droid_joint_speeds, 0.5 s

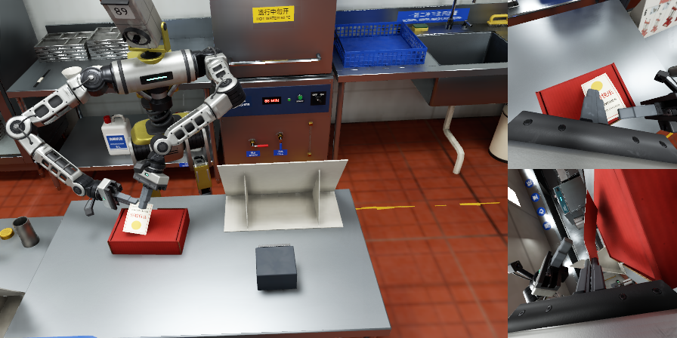R joints 40 69 -88 107 -132 -29 105, 421 -173 922, 61 78 -12, -19 0 -98, 0. L joints 93 3 -110 81 -104 39 33, 495 -144 961, 33 -48 -82, -83 -56 0, 0. Torso joints 464. Base. Camera 1569 -68 1867, -76 22 -61, 31 95 -5

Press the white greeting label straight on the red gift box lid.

[-0.04, -0.12, -0.05, -0.18, -0.06, -0.11, 0.02, 1.00, -0.24, -0.24, -0.02, -0.49, 0.07, -0.09, -0.26, 1.00, 0.000, 0.000, 0.000, 0.000]
